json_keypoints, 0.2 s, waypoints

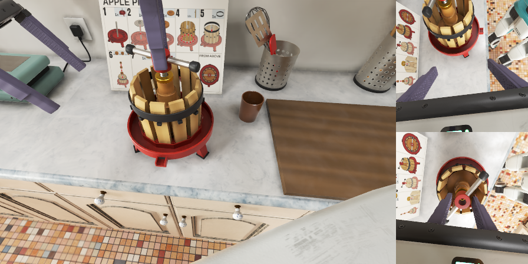R 495 -69 262, 0 -1 -100, -97 26 0, 51. L 530 130 219, -15 -48 -86, -96 29 0, 128. Base. Head -19 51. Camera 142 -25 448, 60 -21 -78, -33 -95 0
{"right": {"points": [494.8, -67.7, 381.8, 529.0, -77.7, 261.9, 460.8, -59.7, 261.7]}, "left": {"points": [547.8, 188.0, 322.3, 459.1, 152.0, 218.8, 600.5, 108.5, 218.5]}, "base": [0.0, 0.0, 0.000], "head": [-0.331, 0.888]}

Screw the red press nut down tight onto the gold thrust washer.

{"right": {"points": [491.1, -63.2, 399.8, 506.0, -67.9, 279.8, 476.3, -60.6, 279.7]}, "left": {"points": [547.7, 188.1, 322.3, 459.1, 152.0, 218.7, 600.4, 108.6, 218.5]}, "base": [0.0, -0.1, 0.000], "head": [-0.334, 0.889]}
